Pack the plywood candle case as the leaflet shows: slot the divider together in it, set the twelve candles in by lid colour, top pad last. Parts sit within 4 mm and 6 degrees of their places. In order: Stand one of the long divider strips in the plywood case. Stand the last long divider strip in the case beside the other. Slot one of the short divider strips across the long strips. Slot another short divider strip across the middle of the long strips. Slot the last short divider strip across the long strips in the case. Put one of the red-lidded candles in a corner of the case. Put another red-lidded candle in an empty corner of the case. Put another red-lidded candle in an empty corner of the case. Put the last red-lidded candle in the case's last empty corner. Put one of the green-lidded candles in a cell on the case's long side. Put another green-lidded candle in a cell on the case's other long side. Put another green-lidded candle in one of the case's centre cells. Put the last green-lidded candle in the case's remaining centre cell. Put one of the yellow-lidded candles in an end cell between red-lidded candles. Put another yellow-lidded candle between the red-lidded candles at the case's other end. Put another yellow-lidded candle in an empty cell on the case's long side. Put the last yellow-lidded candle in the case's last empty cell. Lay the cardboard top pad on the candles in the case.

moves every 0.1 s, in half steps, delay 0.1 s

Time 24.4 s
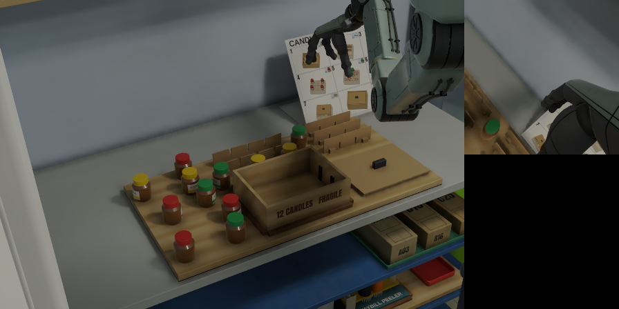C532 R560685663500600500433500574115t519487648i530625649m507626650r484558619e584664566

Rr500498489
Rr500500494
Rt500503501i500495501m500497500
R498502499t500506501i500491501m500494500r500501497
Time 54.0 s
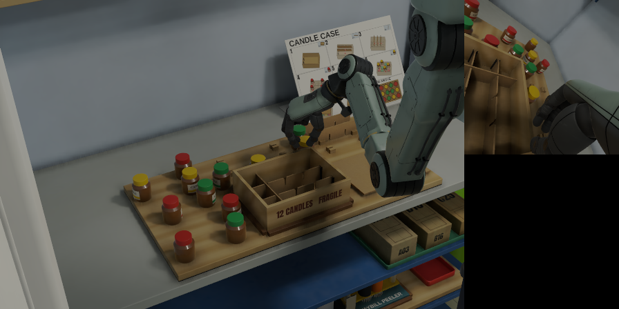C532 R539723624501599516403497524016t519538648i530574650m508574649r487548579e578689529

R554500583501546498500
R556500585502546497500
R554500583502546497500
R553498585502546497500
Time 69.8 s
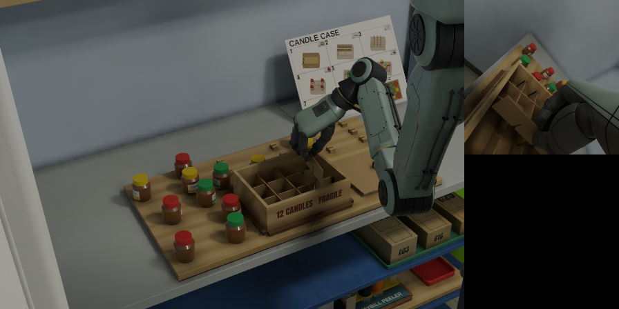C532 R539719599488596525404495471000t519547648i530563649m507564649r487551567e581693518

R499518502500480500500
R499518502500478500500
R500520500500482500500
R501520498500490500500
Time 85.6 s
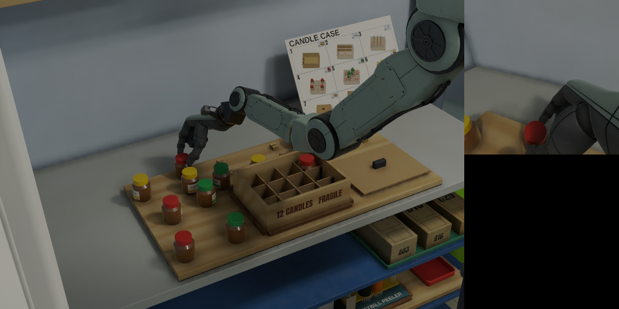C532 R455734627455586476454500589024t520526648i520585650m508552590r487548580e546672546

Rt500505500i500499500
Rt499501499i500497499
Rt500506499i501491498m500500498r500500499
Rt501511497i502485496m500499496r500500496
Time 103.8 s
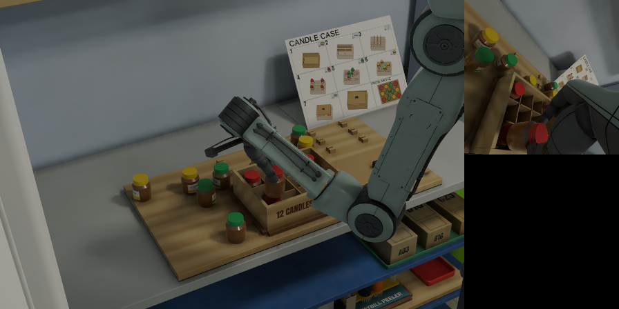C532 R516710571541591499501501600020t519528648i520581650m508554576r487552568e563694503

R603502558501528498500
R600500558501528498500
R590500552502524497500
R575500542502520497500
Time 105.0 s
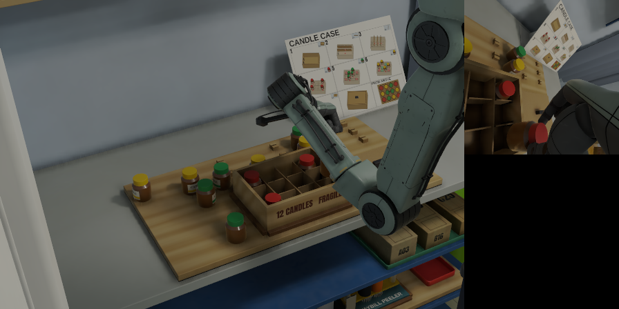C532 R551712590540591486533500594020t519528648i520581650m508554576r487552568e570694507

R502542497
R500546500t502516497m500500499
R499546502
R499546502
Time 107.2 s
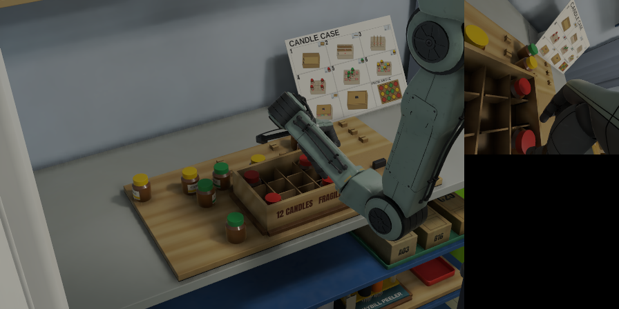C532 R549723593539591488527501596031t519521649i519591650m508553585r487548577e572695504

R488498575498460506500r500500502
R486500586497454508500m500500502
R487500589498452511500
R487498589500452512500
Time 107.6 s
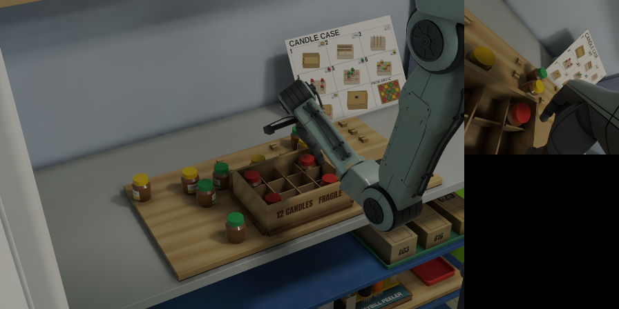C532 R546723610537593498497504600032t519521649i519592650m508552589r487548580e571694510

R487498589500452512500
R486500590499452509500
R487500591499450509500
R487500591500450512500
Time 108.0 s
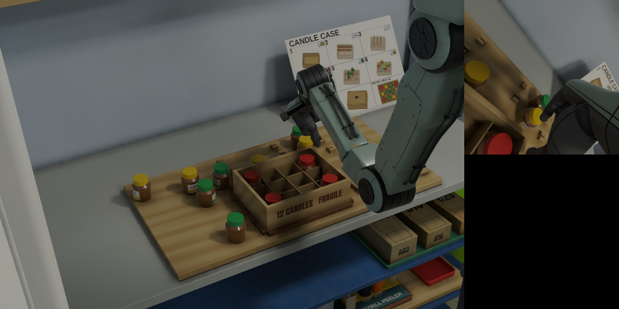C532 R543723630530595507461505592032t519521649i519592650m508552590r487548580e571691521

R489498590500452512500
R490498588500454512500
R489502581500458512500
R492506568499464509500
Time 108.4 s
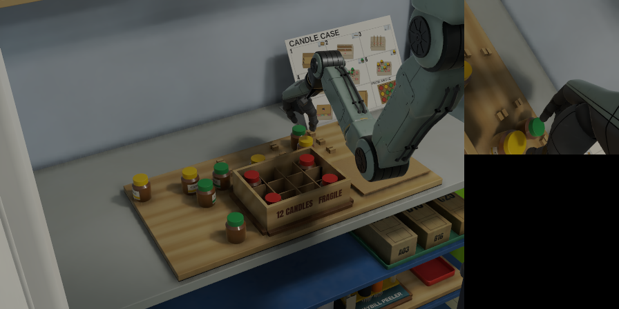C532 R540723650519597515431502573032t519521649i519592650m508552590r487548580e572684538

R496512545500476504500
R497516524501488503500
R497512508501494503500
hold
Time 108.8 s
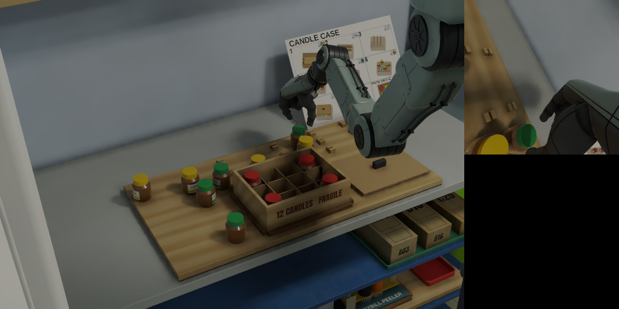C532 R539726659514598516421501561032t519521649i519592650m508552590r487548580e572677550

hold
hold
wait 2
R498502499
hold
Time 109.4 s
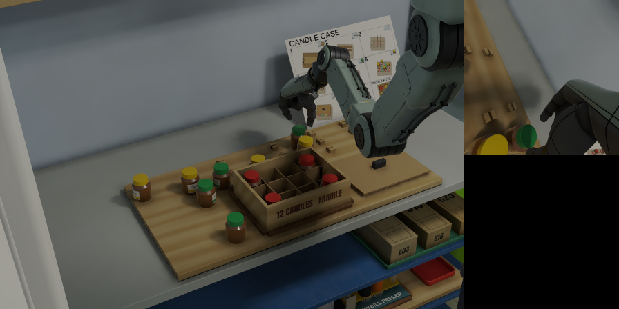C532 R539726659513598517420500560032t519521649i519592650m508552590r487548580e573677550

hold
hold
R500508500t500501500i500498499
R500518500t500505500i500493499m500500499r500500499
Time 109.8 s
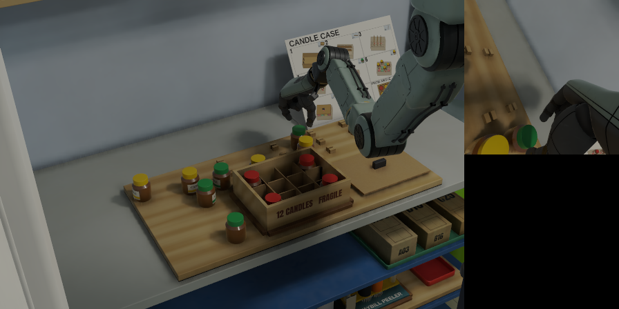C532 R538726659513598517420500560032t519521649i519592650m508552590r487548580e573677550

R498526499t500501500i500498500m500501500r500500501
R498528499t500503500i500497500r500500499
R500526500501500503500t501508499i501493499m500500498r500500498
R500520500t500503500i500497500m500500501r499500500
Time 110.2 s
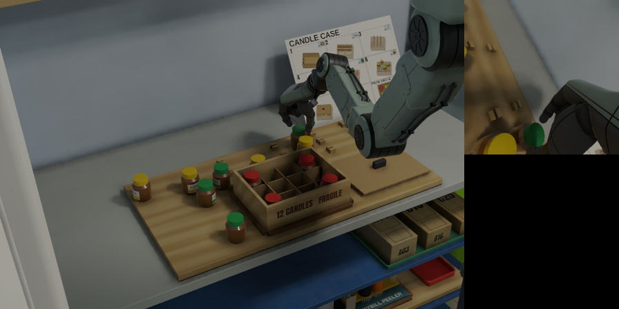C532 R538732659513598516420500560028t520524649i520588650m508553589r487548579e573677550

R501512498t500504500i500496500m500500501r500500501
R500504500t499500500i499500500
Rt500508499i501492499m500500498r500500498
Rt501513497i502487497m500500496r500500496
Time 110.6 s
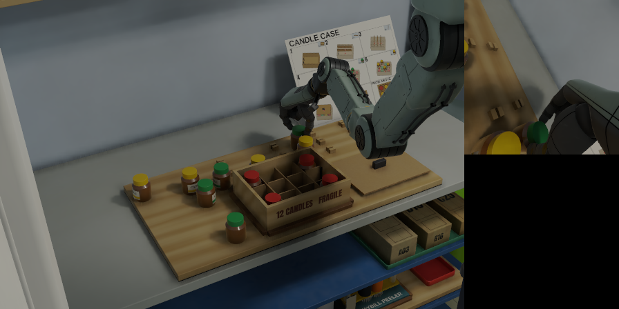C532 R538734659512598517420499561022t520527649i520585650m508552589r487548580e573677550

Rt501515497i502486497
Rt501515497i502486497m500500496r500500496
Rm500500496r500500497
Rm500500496r500500497
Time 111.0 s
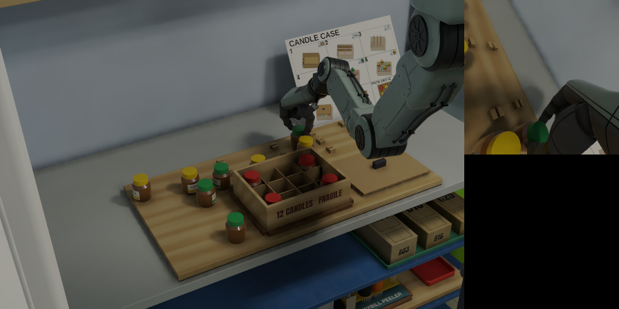C532 R538734659512598517420499561019t520529648i520583650m508552584r486548575e573677550

Rm500500496r500501497
hold
R501500498m500500496r500501497
hold
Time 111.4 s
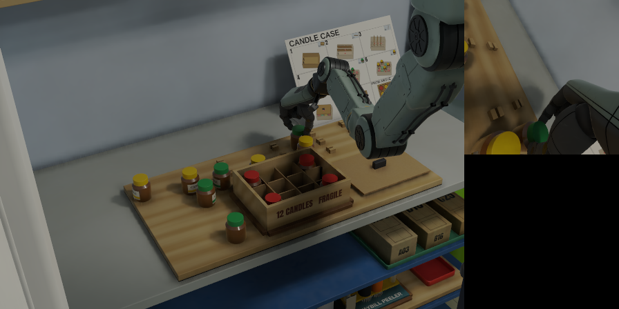C532 R538734659512598517420499561019t520529648i520583650m508553580r486549571e573677550

Rm500501497r500501497
hold
R500492500
R500480500m500501499r500501499
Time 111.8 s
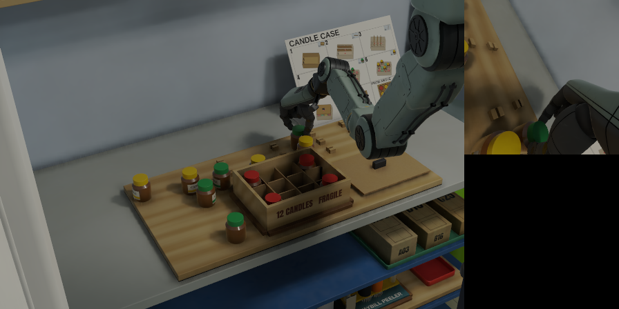C532 R538734659512598517420499561020t520529648i520583650m508553577r486550568e573677550

R500456500
R500430500
R497414489501498498500
R492412471498492499500
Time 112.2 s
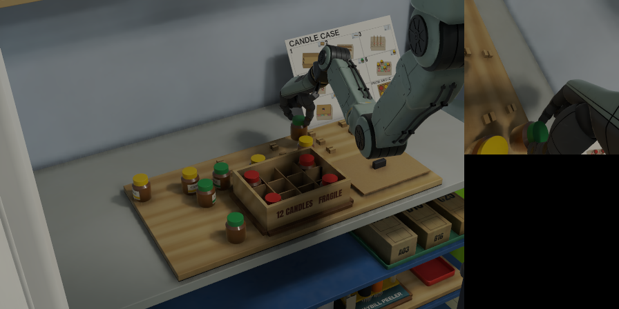C532 R538723658512598517420499560020t520529648i520583650m508554576r486551567e573677550

R486430447498484499500
R482458423498476499500
R479482402498472499500
R477494394497470501500
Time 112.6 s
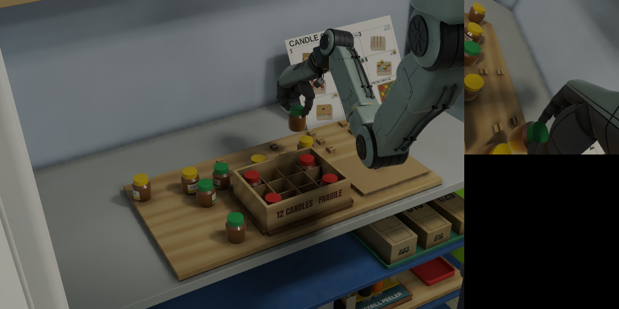C532 R535710645510598519413500549020t520529648i520583650m508554576r486551567e573680545

R475500392497468501500
R475504392497466501500
R478504399497468501500
R481502410497474501500
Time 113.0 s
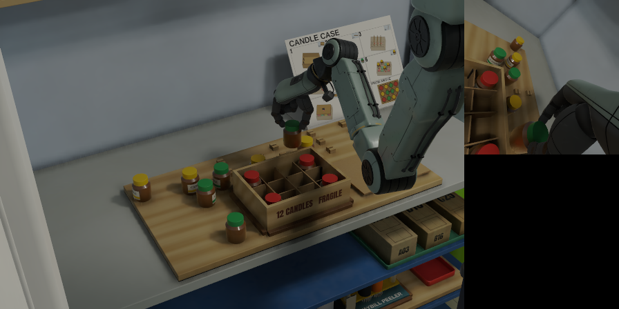C532 R530710622505598521404499527020t520529648i520583650m508554576r486551567e574688531

R484502431498480499500
R488502455498486499500
R494500475497492501500
Rt502514497i501486497
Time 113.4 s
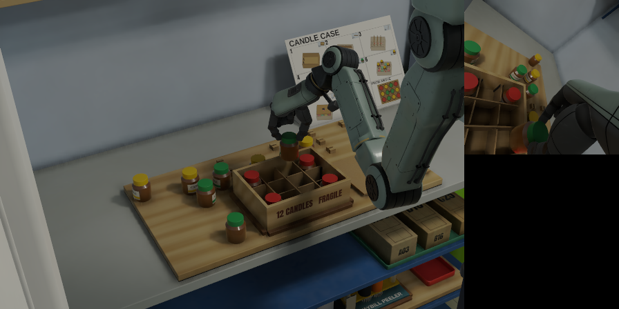C532 R527710608503598521401500514020t520529648i520583650m508554576r486551567e575691523

hold
hold
hold
R500510500497498501500
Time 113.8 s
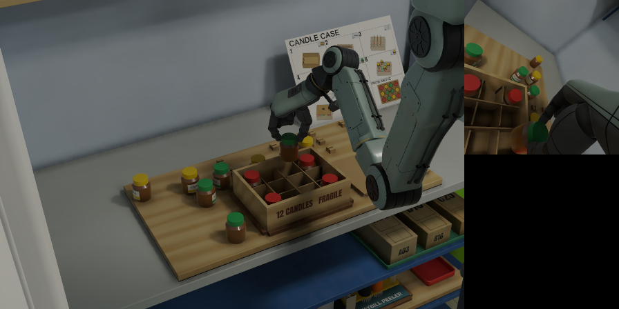C532 R527710608502598521401500513020t520529648i520583650m508554576r486551567e575691522

R500522500
R500534500
R500540500
R500546500
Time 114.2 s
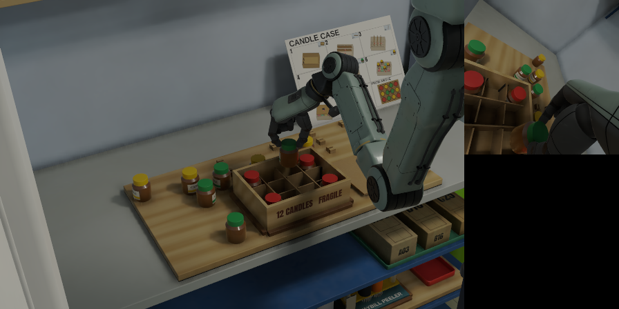C532 R527716608502598519401500512020t520529648i520583650m508554576r486551567e575691521

R500546500500500500500
R501546498
R502544497
R502536497
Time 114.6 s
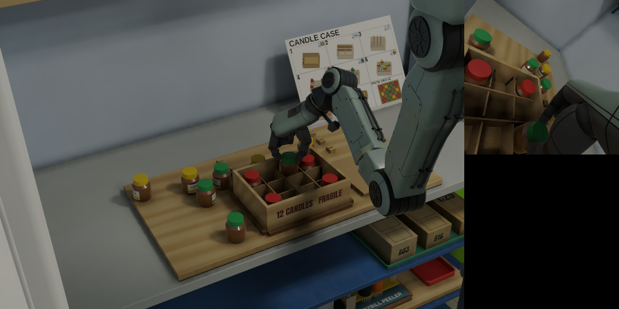C532 R527727608502598519401500512020t520529648i520583650m508554576r486551567e576692519

R501526498t501511498i501490498
R500514500t500504499i500497499
R500506500t500499500i500501500
hold
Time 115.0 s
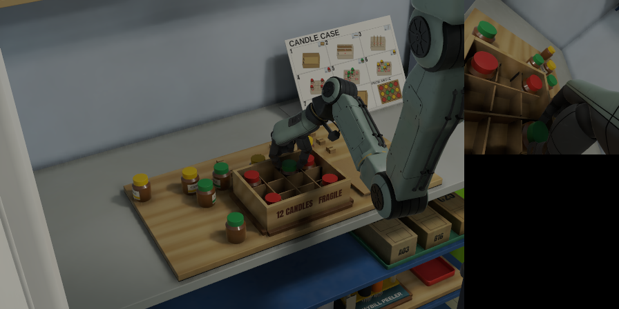C532 R527732608502598519401499512021t520529648i520584650m508554576r486551567e577693517

Rt500499500
Rt500499500i500501500
Rt500497500i500503500
R500498500t500497500i500503500
R500488500i500502500m500500501r500500501
R497474501i500501500m500499506r500498506
R490458501497500501500t500496500i500504500m500499507r500499506
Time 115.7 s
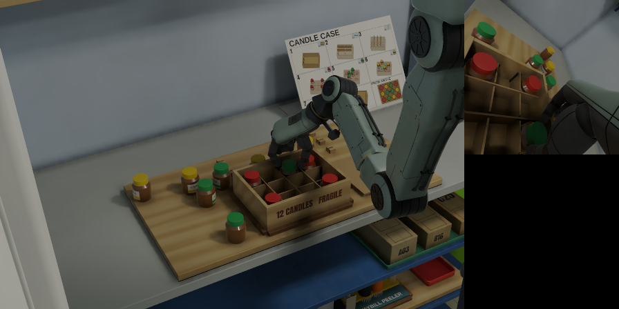C532 R527730608502598519401499513027t520524649i520588650m508554576r486551568e577693517

R477450502493500500500m500500507r500499506
R451464507487500501500m500500507r500499506
R424486511480500502500m500499506r500499506
R405496516476500501500m500499505r500499504
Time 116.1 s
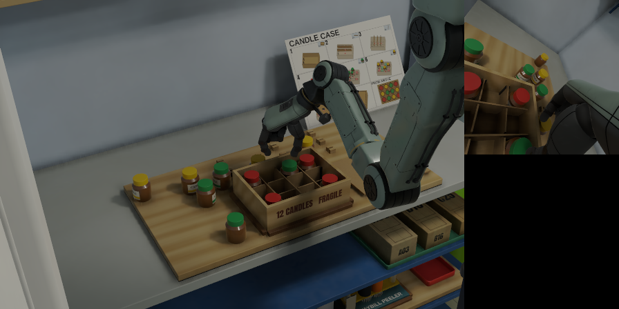C532 R519722608501599512401500513032t520521649i520591650m508553586r486549576e574691523

R393498516475500503500
R392500515473500505500r500500501
R394500514473500505500
R406504514478500505500
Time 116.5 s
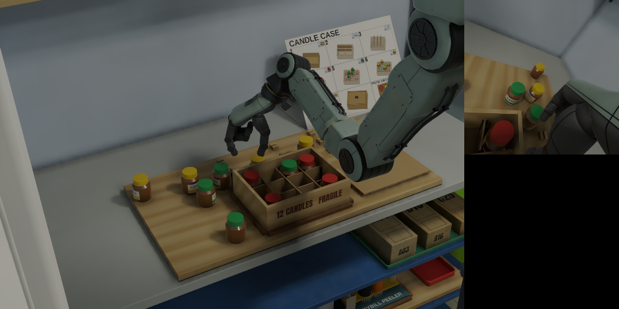C532 R496722611500600492401501512032t520521649i520592650m508552589r486549579e563683538

R419512513482500505500
R446520506488500504500
R476522504
R493516500499502502500
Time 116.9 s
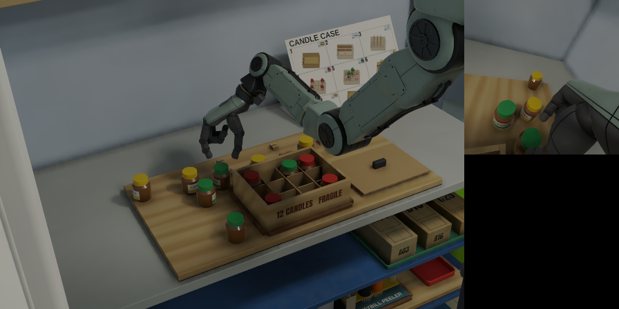C532 R481725613499598479401501512032t520521649i520592650m508552589r486549580e553672549

hold
hold
hold
hold
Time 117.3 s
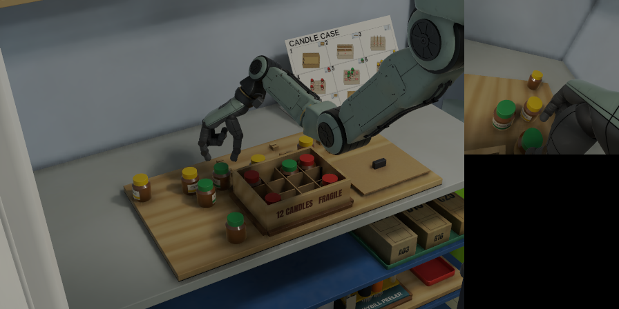C532 R480726613498598479401501513032t520521649i520592650m508552589r486549580e552672550

hold
R502508501t500502500i500497500
R502518501502500501500t500504500i500496500r500500499
R501526503t500501500i500499500r500499500
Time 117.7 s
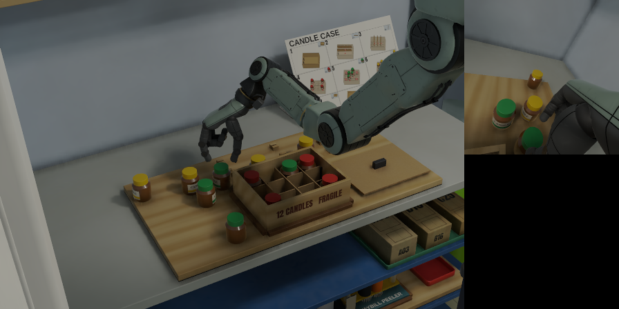C532 R481727613498598479401500513031t520521649i520590650m508552589r486549580e552672550

R499528502t500502500i500498500
R500524500t500506499i501494499m500500498r500500499
R500520500t500502500i500497500m500500501r500501500
R500512500t500504500i500496500m500500501
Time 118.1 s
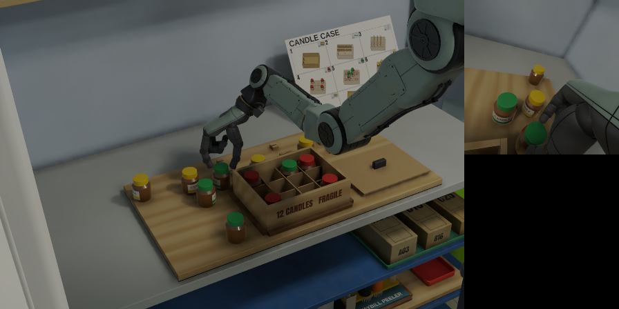C532 R480733613497598479401500513024t520526648i520586649m508552588r486548579e552672550

R500504500t499502501i499497501r500500501
Rt500503500i500496500
Rt500504500i500501500
Ri500496499
Rt500509498i501490498m500500497r500500497
R500498500t501513497i502483497m500499496r500500496
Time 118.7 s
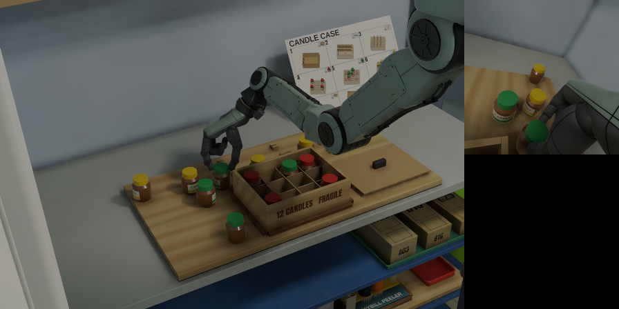C532 R480734613497598480401500513021t520529649i520585650m508552590r486549580e552672550

R500486500t501514496
R500468500t501515497i502484497m500500496r500500497
R500440500i502485496m500500496r500500497
R504414498m500500496r500500497
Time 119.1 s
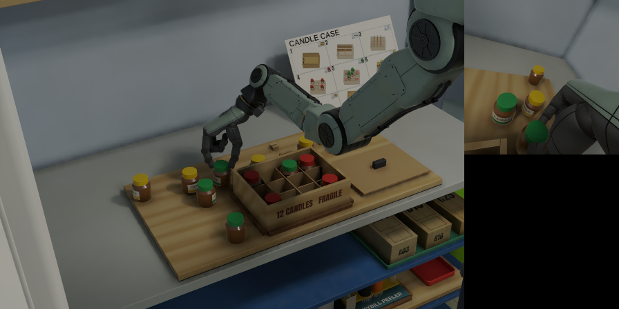C532 R480731613497598480401500513019t520529648i520583650m508552586r486549576e553672549

R513408491m500500496r500501497
R527420479m500500496r500501497
R552450459
R577476442t502516496m500500497r500501497
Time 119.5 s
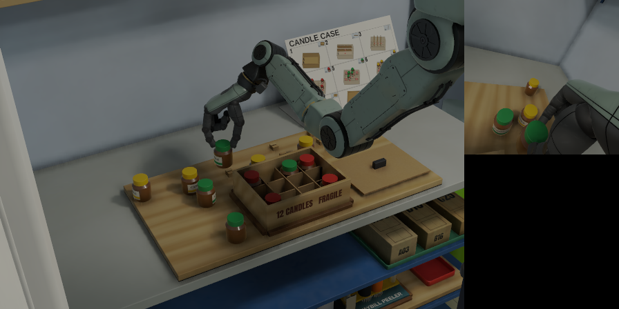C532 R483713611497598481401500513019t519529649i520582650m508552580r486549572e554674548

R592494428
R601500422m500501498r500501497
R602504420
R601504422
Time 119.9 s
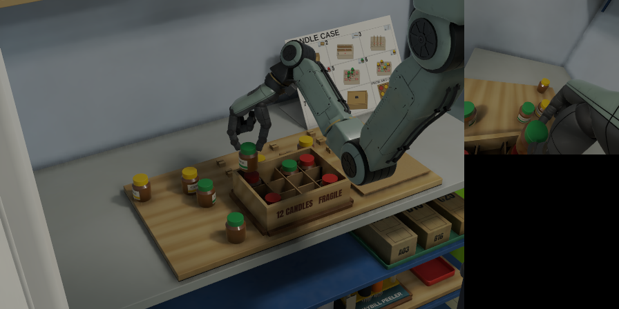C532 R502710596497598481401499513019t519529648i520582650m508552577r486551569e565685534

R592504428m500501499r500501499
R579504439
R557504458
R535502475
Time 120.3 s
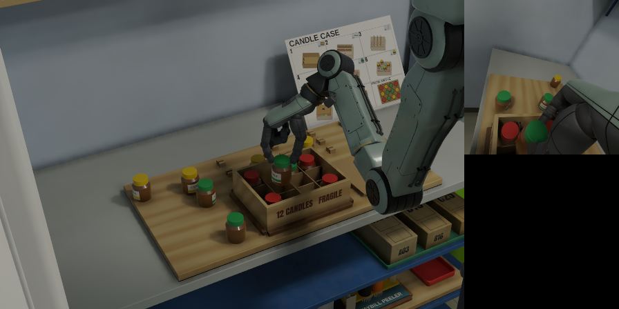C532 R522710581496598481401499513020t519529648i520582650m508554576r486552567e575692518

R515500488
hold
R500500500
hold
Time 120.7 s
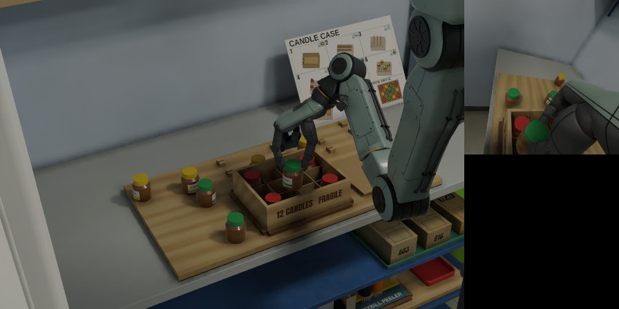C532 R527711578497598480401500513020t519529648i520582650m508554576r486552567e577693515

R500502500
R500510500497500501500
R500520500496500500500
R500532500
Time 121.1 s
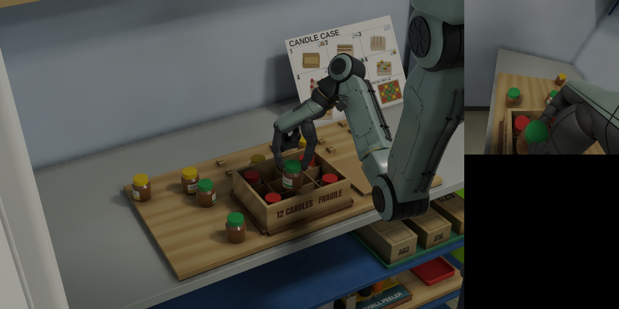C532 R527712578497598479401500513020t519529648i520582650m508554576r486552567e577693515

R498542499
R498546499
R500546500500500500500
R502548501
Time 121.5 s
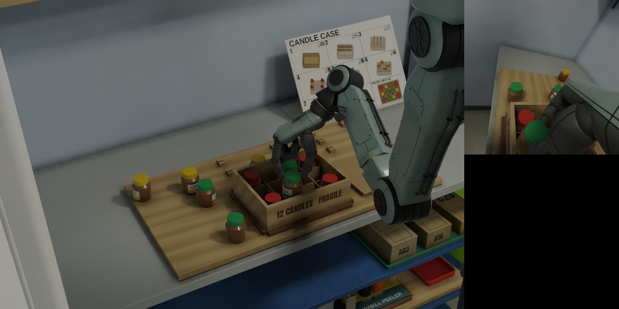C532 R526720577498597478401500513020t519529648i520582650m508554576r486552567e578694513

R501546503
R499536502
R500526500t502512498i502489498
R500516500t501504499i501496499
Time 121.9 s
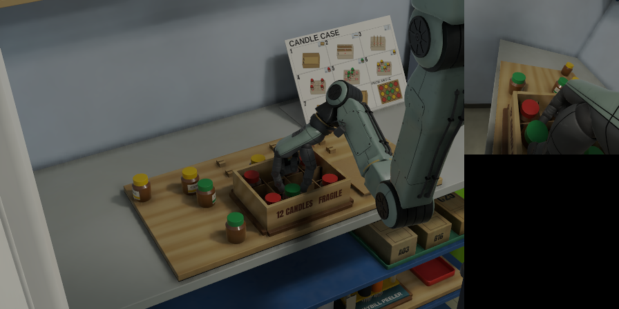C532 R526730578498597477401501513020t519529648i520582650m508554576r486552567e578694511

Rt500499500i500501500
hold
Rt499499500i499501500
hold
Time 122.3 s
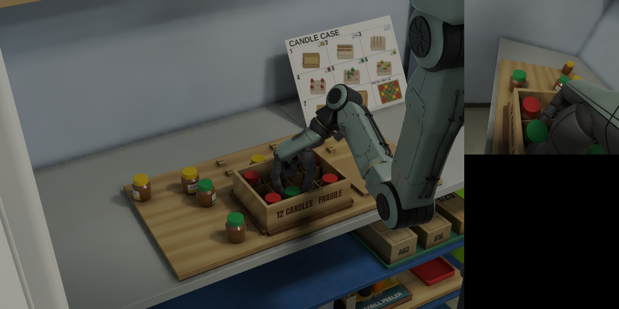C532 R526732578497597478401500513022t520527649i520584650m508554576r486552567e578694510

Rt500497500i500503500
Rt500496500i500504500
Rt500497500i500503500
Rt500499500m500499506r500498505
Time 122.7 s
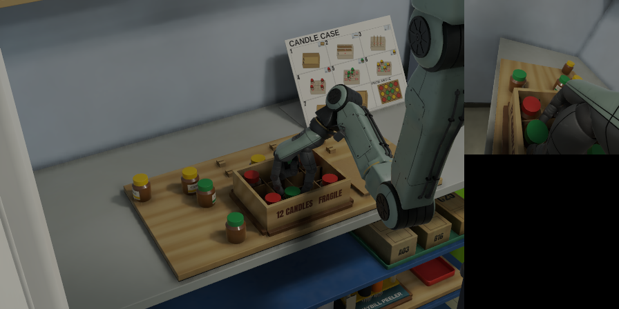C532 R526732578498597478401500513026t520525649i520587650m508554576r486552567e578694510

R500490500m500499507r500498506
R498476499t500499500i500502500m500500507r500499506
R493460496t500497500i500504500m500500507r500499507
R485452490503500499500m500500506r500499506
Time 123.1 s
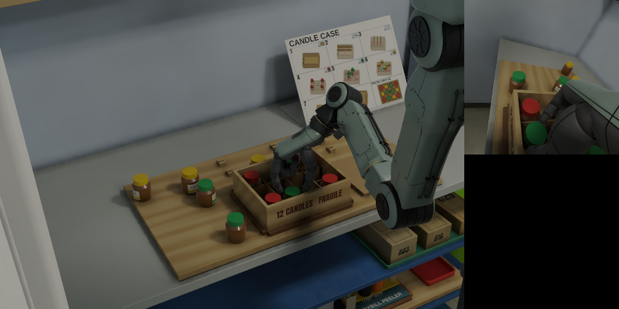C532 R526730578498597478401500513028t519524649i520588650m508553582r486550572e578694510

R466464476506500499500m500500505r500499505
R443482462510500499500
R425494450513502499500r500500502
R413498443515504498500
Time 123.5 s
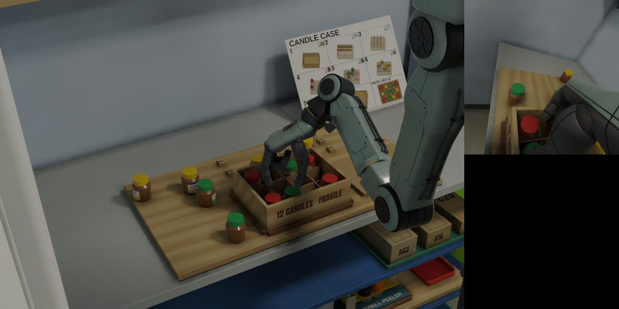C532 R519722573498598482401501513032t519521649i520592650m508553589r486549579e577695508

R407500437517502499500
R409500438516502501500
R420506447513502501500
R437512458512502500500
